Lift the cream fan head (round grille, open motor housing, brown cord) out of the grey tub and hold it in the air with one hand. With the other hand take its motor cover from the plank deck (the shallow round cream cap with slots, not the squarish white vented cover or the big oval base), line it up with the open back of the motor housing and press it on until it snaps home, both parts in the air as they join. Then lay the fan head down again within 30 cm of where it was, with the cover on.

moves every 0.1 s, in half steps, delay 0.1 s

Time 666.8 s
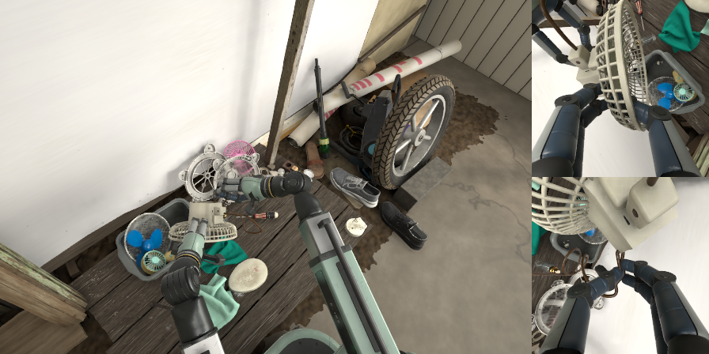C555 R488712379416552515449415511000t500495645i512508647m488509646e548685347 L473706346497563578471574439000t500496639i512479649m488486645e485675277

R514504518479518503500
R514502520483516502500
R512502519
hold
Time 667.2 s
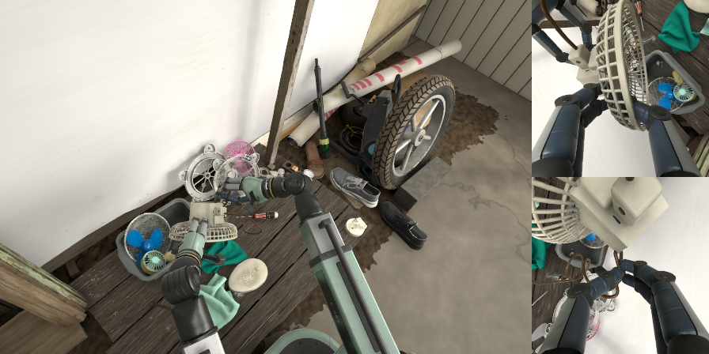C555 R488713379416552515452416526000t500495645i512507647m488509646e549685347 L473707346498563578471574439000t500496639i512479649m488486645e485675277

hold
hold
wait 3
R510496519506502499500
R508494518511498498500
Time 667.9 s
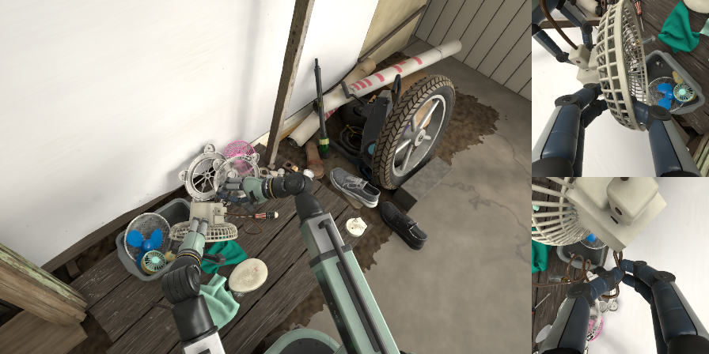C555 R488714379416552515453416526000t500495645i512507647m488509646e549686347 L473707346498563577471574439000t500496639i512479649m488486645e485675277

R507492516519494496500
R505490515526490496500
R503488515528488494500
R503488515530486495500
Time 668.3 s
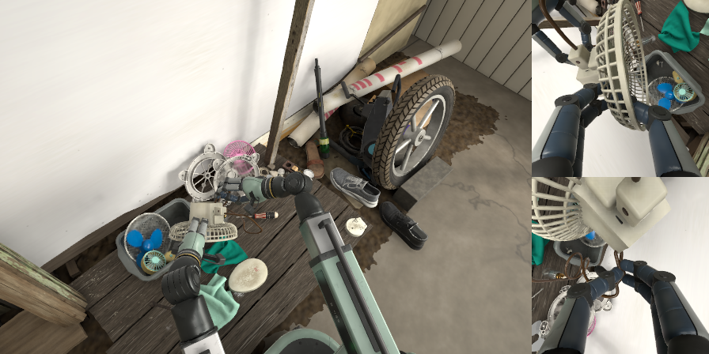C555 R488713379416552515450415513000t500495645i512508647m488509646e548685347 L473707346497563578471574439000t500496639i512479649m488486645e485675277

R503486515530486495500
R501486513530486495500
R501484513530486495500
R499484512530486495500
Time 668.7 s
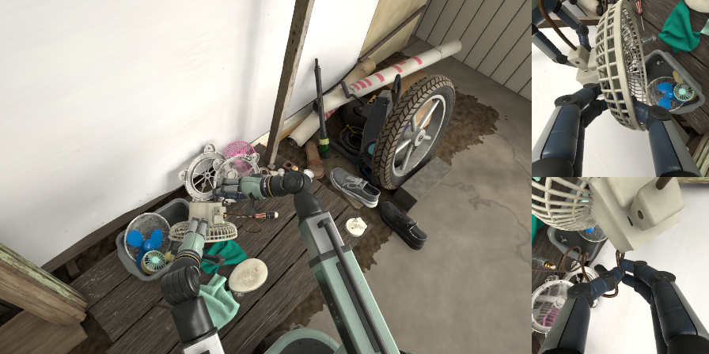C555 R487711379416552516447416493000t500496645i512508647m488508646e547683347 L473706346497563578471574439000t500496639i512478649m488486645e485675277

R499484512530486495500
R500482510530486495500
R498482510530484495500
R498482510530484495500
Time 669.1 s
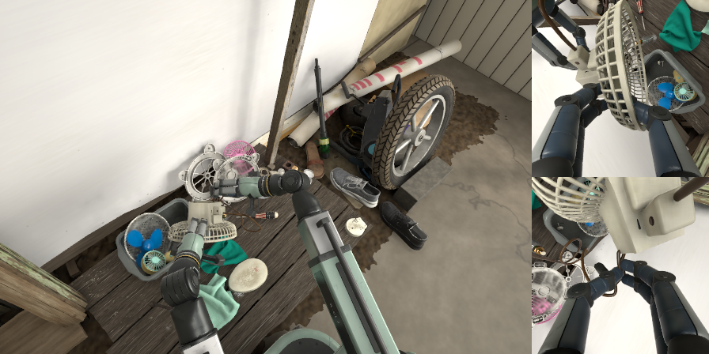C555 R486709379416552516445421473000t500496645i512508647m488508646e546682347 L473706346497562578471575440000t500495639i512478649m488486645e485675276

R498482510526488496500
R500484510519492496500
R502488511513496499500
R504490511
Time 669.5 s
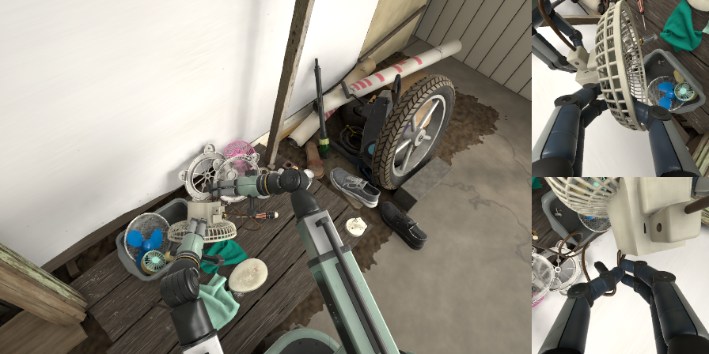C555 R484708379416552516446427459000t500496645i512508647m488508646e545681346 L473706346497561579472575440000t500495639i512478649m488486645e485675276

hold
hold
R507496512493508503500
R511502513483514504500
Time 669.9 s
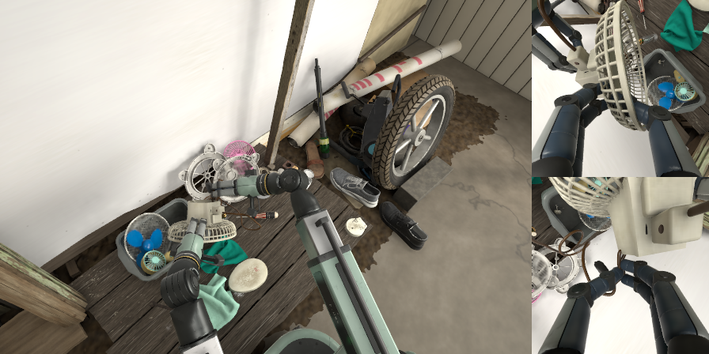C555 R484708379416552516446427457000t500496645i512508647m488508646e545681346 L473706346497561579472575440000t500495639i512478649m488486645e485675276

R515506516472520506500
R517508516468522507500
R517510516466524506500
R519512517466526506500
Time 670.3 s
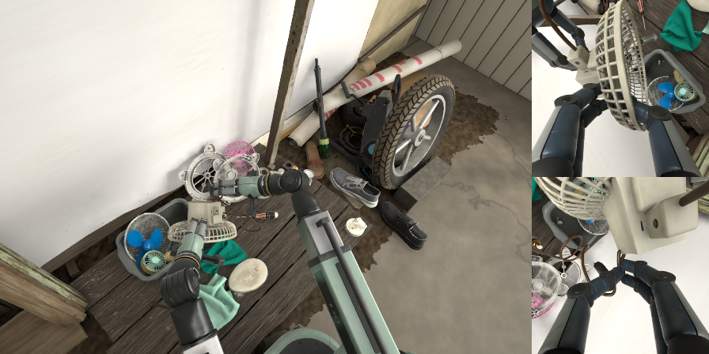C555 R486710379416552515446419477000t500496645i512508647m488508646e547683347 L473706346497562579472575440000t500495639i512478649m488486645e485675276

R519514515466526506500
R522516513465526508500
R522518513463526508500
R522518513464526506500
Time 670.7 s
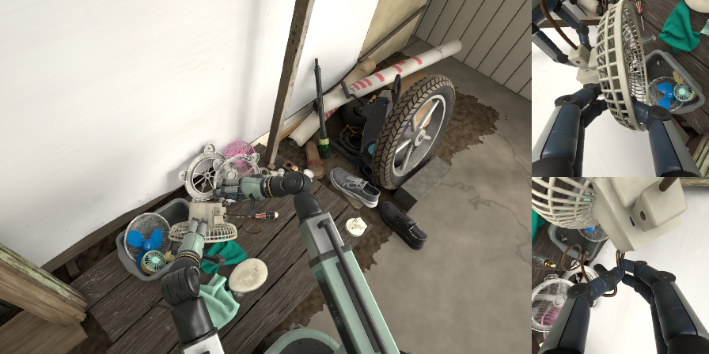C555 R488713379416552515448415502000t500496645i512508647m488509646e548685346 L473707346497563578471574439000t500495639i512479649m488486645e485675277

R520518513468524505500
R518514512474520504500
R513504515496510501500
R506492518515496495500
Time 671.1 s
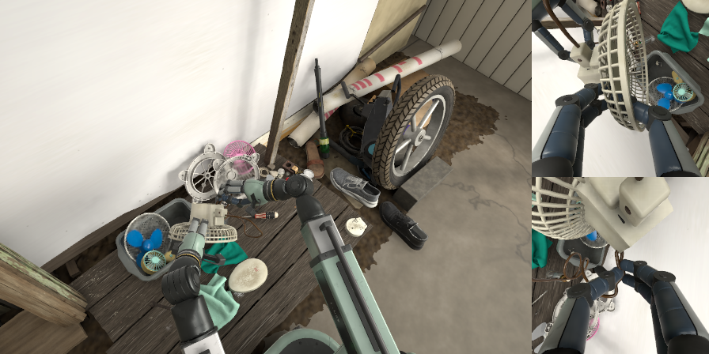C555 R489715378416552515452415524000t500496645i512508647m488509646e550687346 L473707346498564577471573439000t500496639i512480649m488485645e485675277

R499484520530486493500
R497480520537482492500
R496478518539482493500
R496478518539482493500
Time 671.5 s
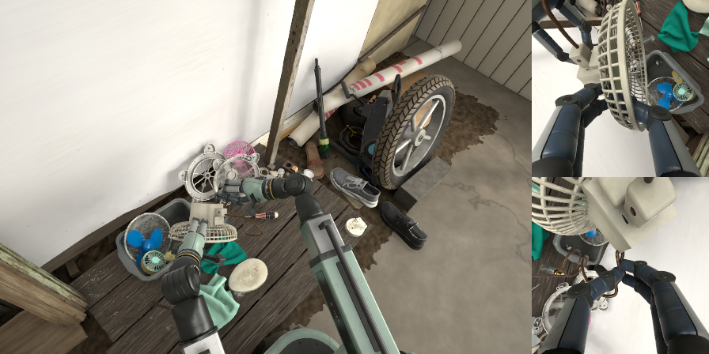C555 R488713379416552515448415505000t500496645i512508647m488508646e548685347 L473707346497563577471574439000t500495639i512479649m488485645e485675277

R496476516539480493500
R495476513539480493500
R495476511539480493500
R496478509536482494500
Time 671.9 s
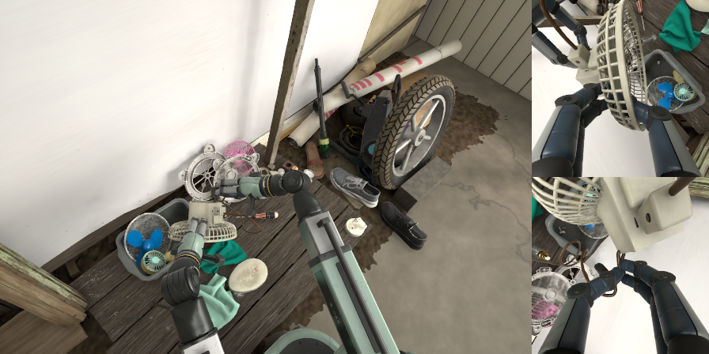C555 R486710379416553516445419478000t500496645i512508647m488508646e546682347 L473706346497562578471575440000t500495639i512479649m488485645e485675276

R498482510526488496500
R502488511513496499500
R507496512493506503500
R513504515478516505500
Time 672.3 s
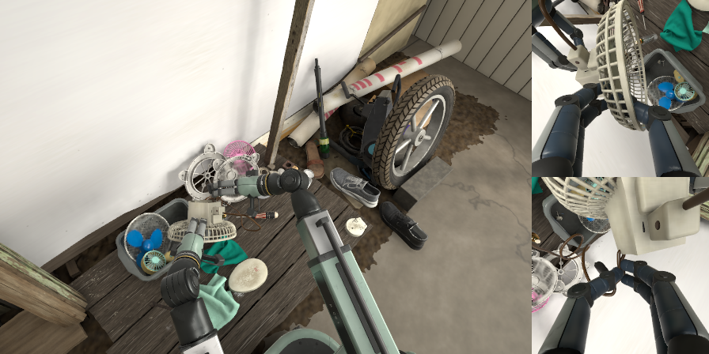C555 R485708379416553516445424465000t500496645i512508647m488508646e546681347 L473706346497561579472575440000t500495639i512478649m488485645e485675276

R517508516470522507500
R517512516466526506500
R519514517465526508500
R519516515465526508500
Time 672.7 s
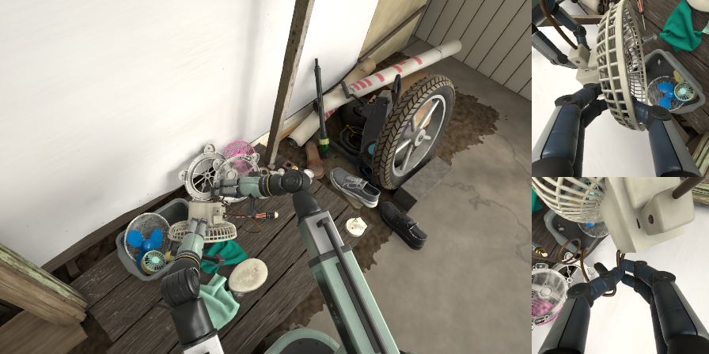C555 R486711379416552515446417486000t500496645i512508647m488508646e547683347 L473706346497562578472575440000t500495639i512479649m488485645e485675276

R522516513465526508500
R520516513464526506500
R520518513464526506500
R520518513468524505500
